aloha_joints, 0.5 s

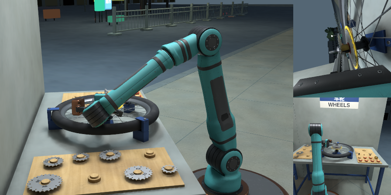R joints -7 10 113 -71 108 37, 619 -132 136, -32 -95 -8, 3 8 -100, 2. Camera 884 1358 601, -29 -92 -28, -95 30 0
[-0.124, 0.172, 1.975, -1.244, 1.891, 0.652, 0.01]

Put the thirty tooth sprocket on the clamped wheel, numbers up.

[-0.126, 0.174, 1.977, -1.242, 1.890, 0.656, 0.36]
